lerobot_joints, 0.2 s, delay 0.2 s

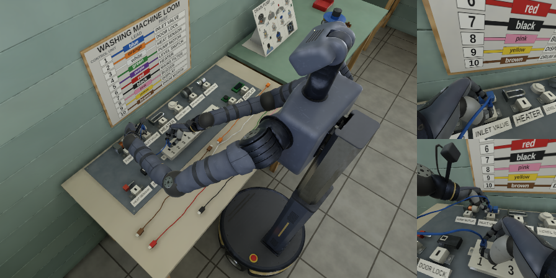R joints 38 -5 -70 72 5 -44 92, 513 242 79, -1 65 -76, 100 2 1, 6, tips 14 33 124, 16 61 125, 7 45 63, -10 43 56, -22 42 51. L joints 38 40 -41 60 92 -37 3, 665 284 79, 7 -64 -77, -99 -10 -1, 5, tips 15 -33 124, 15 -61 125, 7 -45 63, -10 -43 56, -22 -42 51. Torso joints 783. Base. Camera -136 693 1194, 39 -43 -81, -72 -69 3
{"right_j1.pos": 38.0, "right_j2.pos": -4.7, "right_j3.pos": -70.5, "right_j4.pos": 72.0, "right_j5.pos": 4.9, "right_j6.pos": -44.1, "right_j7.pos": 91.6, "right_grip.pos": 6, "right_thumb_x.pos": 14.4, "right_thumb_y.pos": 32.7, "right_thumb_z.pos": 124.3, "right_index_x.pos": 15.7, "right_index_y.pos": 61.3, "right_index_z.pos": 125.2, "right_middle_x.pos": 6.9, "right_middle_y.pos": 45.4, "right_middle_z.pos": 63.0, "right_ring_x.pos": -9.8, "right_ring_y.pos": 42.8, "right_ring_z.pos": 55.7, "right_little_x.pos": -21.8, "right_little_y.pos": 41.7, "right_little_z.pos": 50.8, "left_j1.pos": 38.2, "left_j2.pos": 40.0, "left_j3.pos": -41.0, "left_j4.pos": 59.8, "left_j5.pos": 91.6, "left_j6.pos": -36.5, "left_j7.pos": 3.4, "left_grip.pos": 5, "left_thumb_x.pos": 14.7, "left_thumb_y.pos": -32.9, "left_thumb_z.pos": 124.2, "left_index_x.pos": 15.4, "left_index_y.pos": -61.4, "left_index_z.pos": 125.3, "left_middle_x.pos": 6.7, "left_middle_y.pos": -44.8, "left_middle_z.pos": 62.9, "left_ring_x.pos": -9.9, "left_ring_y.pos": -42.7, "left_ring_z.pos": 55.7, "left_little_x.pos": -21.9, "left_little_y.pos": -41.6, "left_little_z.pos": 50.7, "t1.pos": 783.2, "forward.pos": 0.0, "left.pos": 0.0, "turn_left.pos": 0.0}

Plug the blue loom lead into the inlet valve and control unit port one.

{"right_j1.pos": 39.8, "right_j2.pos": -5.3, "right_j3.pos": -73.7, "right_j4.pos": 69.2, "right_j5.pos": 5.4, "right_j6.pos": -41.9, "right_j7.pos": 95.2, "right_grip.pos": 0, "right_thumb_x.pos": 15.5, "right_thumb_y.pos": 40.3, "right_thumb_z.pos": 122.2, "right_index_x.pos": 16.5, "right_index_y.pos": 52.9, "right_index_z.pos": 122.9, "right_middle_x.pos": 6.9, "right_middle_y.pos": 45.5, "right_middle_z.pos": 63.2, "right_ring_x.pos": -9.9, "right_ring_y.pos": 43.0, "right_ring_z.pos": 55.4, "right_little_x.pos": -21.5, "right_little_y.pos": 41.7, "right_little_z.pos": 50.9, "left_j1.pos": 38.0, "left_j2.pos": 39.1, "left_j3.pos": -41.5, "left_j4.pos": 59.2, "left_j5.pos": 90.9, "left_j6.pos": -35.7, "left_j7.pos": 2.8, "left_grip.pos": 0, "left_thumb_x.pos": 15.9, "left_thumb_y.pos": -40.9, "left_thumb_z.pos": 122.1, "left_index_x.pos": 16.7, "left_index_y.pos": -53.8, "left_index_z.pos": 123.0, "left_middle_x.pos": 6.6, "left_middle_y.pos": -44.8, "left_middle_z.pos": 62.9, "left_ring_x.pos": -10.0, "left_ring_y.pos": -43.0, "left_ring_z.pos": 55.4, "left_little_x.pos": -21.5, "left_little_y.pos": -41.6, "left_little_z.pos": 50.8, "t1.pos": 782.7, "forward.pos": 0.2, "left.pos": 0.0, "turn_left.pos": 0.0}
